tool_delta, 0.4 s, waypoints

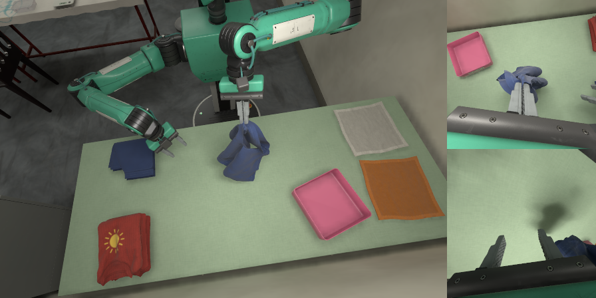R -236 735 332, 36 93 -8, 75 -24 61, 59. L 28 504 318, 7 90 -43, -98 14 12, 2. Base. Camera 947, -6 91 40, 100 6 0

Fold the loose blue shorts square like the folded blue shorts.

R507482501492501491500 L496513513498499474499 B500500500
